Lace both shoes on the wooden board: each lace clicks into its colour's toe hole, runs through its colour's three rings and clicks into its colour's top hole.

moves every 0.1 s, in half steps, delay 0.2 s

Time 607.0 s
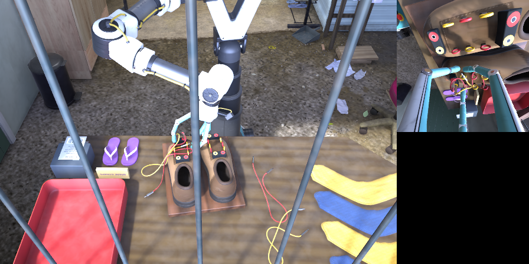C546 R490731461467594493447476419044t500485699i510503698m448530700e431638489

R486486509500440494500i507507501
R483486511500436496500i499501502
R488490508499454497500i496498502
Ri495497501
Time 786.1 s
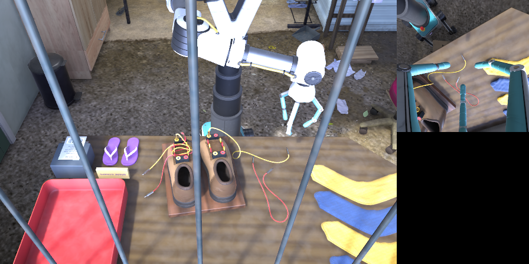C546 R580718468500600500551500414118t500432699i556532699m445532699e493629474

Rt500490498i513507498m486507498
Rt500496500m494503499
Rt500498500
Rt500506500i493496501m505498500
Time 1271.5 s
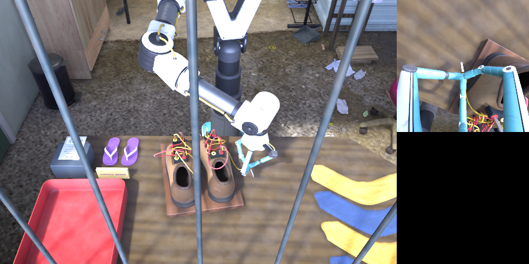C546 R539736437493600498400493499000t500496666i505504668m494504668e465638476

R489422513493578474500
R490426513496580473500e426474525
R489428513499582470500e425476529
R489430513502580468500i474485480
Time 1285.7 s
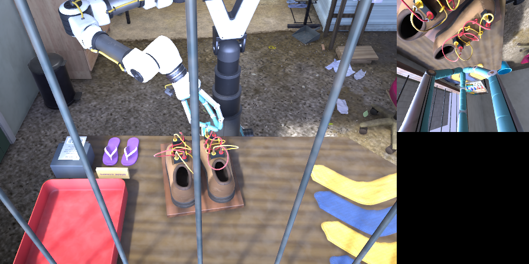C546 R516696448550583477574472561001t500493699i506503700m494503700e408634510

R598534512501478552500
R593540510502478550500
R578546509504478551500
R562554507505478549500
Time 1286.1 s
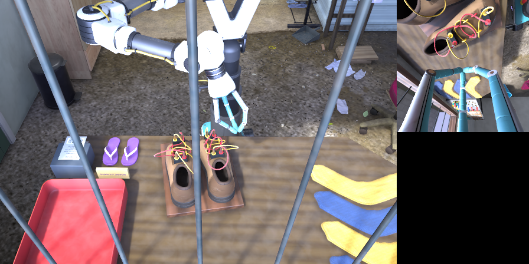C546 R531702450526595481571494570001t500493699i506503700m494503700e432628489

R541564505506478550500
R521574502509476549500
R504582501511476549500e614512467
R492586499514476548500e606524475
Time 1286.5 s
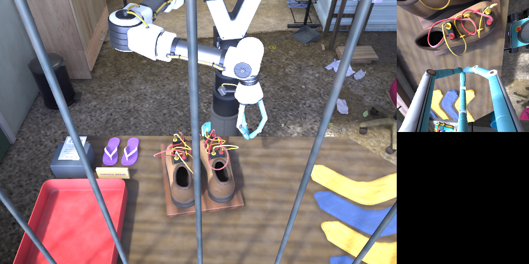C546 R539712451500599486561512579001t500493699i506503700m494503700e456627478

R488588498514478548500e604534480
R484590498514478546500e602544486
R482586497513482539500
R477578498512486530500
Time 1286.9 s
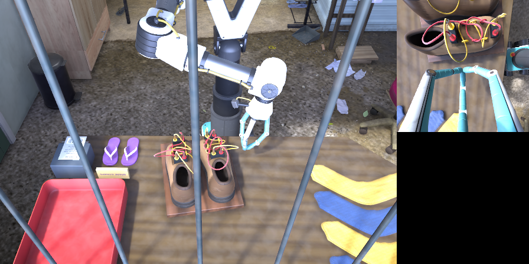C546 R536727451474596491545520587001t500493699i506503700m494503700e474632474

R473570498
R468562498503494510500
R470550499
R478538500
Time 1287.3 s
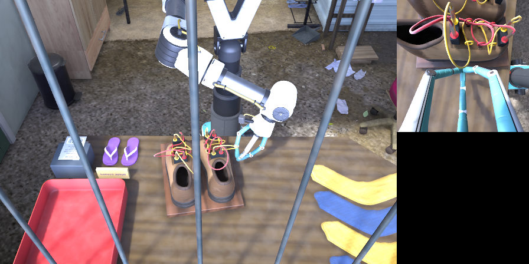C546 R531740450459591495535521591001t500493699i506503700m494503700e482639474

R487522501
hold
hold
R499500502i501499500
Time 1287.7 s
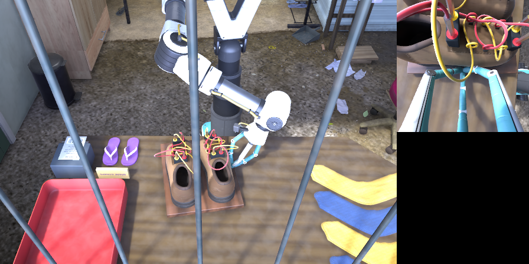C546 R528746450458590494533521592001t500493699i505504699m494503700e480642474

Ri501498500
Ri502498501
R496500500i503497501
R487500499
R475500497i504497501
R465500497i506496501
R452500496i508495502
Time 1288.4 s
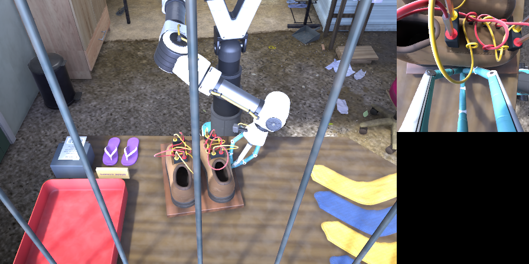C546 R527746450458591494533521592000t500493699i504504699m493503700e479642474

R441500497499502502500t500498501i510493502
R433502496t500496502i513490502
R428502493t500493503
R426502493t500491504
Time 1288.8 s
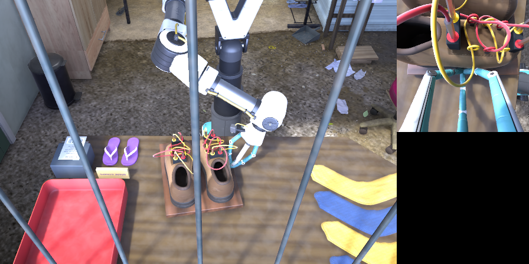C546 R525746449459591494534521592000t500496698i503507699m492504700e474641474

R424502492t500488505i514490503
R438498493
R461492496
R484484498
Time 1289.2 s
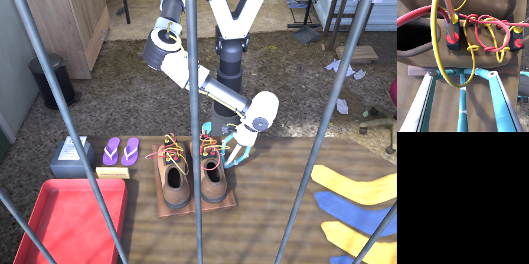C546 R518746448460591494534521592000t500497699i503507700m492504700e468640475

R503478499
R509478499
Rt500502497i500500498
Rt500505496i497503497
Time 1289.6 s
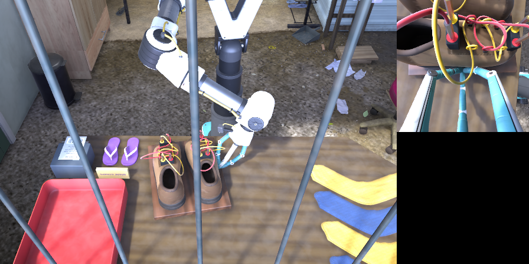C546 R516744448459591495534521592004t500490702i507502701m494503700e469639475

Rt500508496i496506497
Rt500502500i498502499
R506496502i500499501
hold
